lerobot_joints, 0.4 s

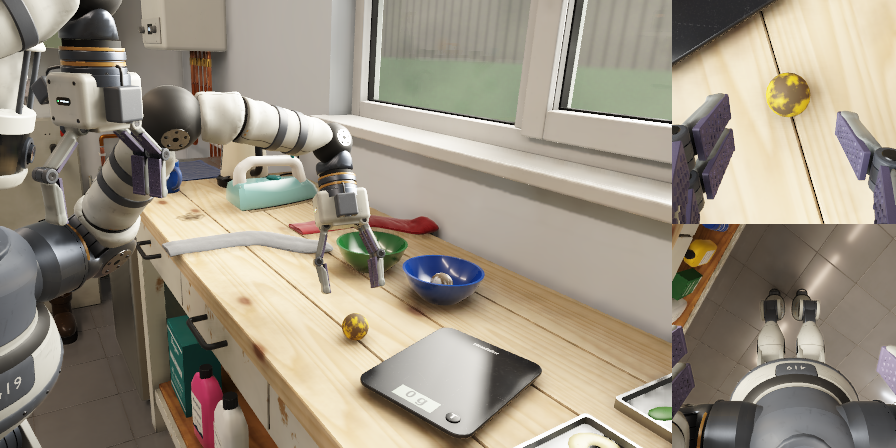R joints 170 0 86 62 -34 -112 72, 280 28 261, 0 0 -100, 0 -100 0, 120. L joints 163 -9 -57 93 65 -83 -118, 450 343 85, 33 -34 -88, -78 -63 -5, 72. Torso joints 390. Camera 750 -404 439, -38 87 -31, 91 41 3
{"right_j1.pos": 169.5, "right_j2.pos": 0.5, "right_j3.pos": 86.2, "right_j4.pos": 62.3, "right_j5.pos": -33.5, "right_j6.pos": -112.1, "right_j7.pos": 71.6, "right_grip.pos": 100, "left_j1.pos": 162.5, "left_j2.pos": -8.9, "left_j3.pos": -57.2, "left_j4.pos": 93.3, "left_j5.pos": 64.5, "left_j6.pos": -83.3, "left_j7.pos": -118.0, "left_grip.pos": 60, "t1.pos": 390.0}

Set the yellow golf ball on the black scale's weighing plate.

{"right_j1.pos": 169.5, "right_j2.pos": 0.6, "right_j3.pos": 86.2, "right_j4.pos": 62.4, "right_j5.pos": -33.5, "right_j6.pos": -112.0, "right_j7.pos": 71.6, "right_grip.pos": 100, "left_j1.pos": 162.5, "left_j2.pos": -8.9, "left_j3.pos": -56.8, "left_j4.pos": 93.5, "left_j5.pos": 64.1, "left_j6.pos": -83.6, "left_j7.pos": -118.4, "left_grip.pos": 60, "t1.pos": 390.0}
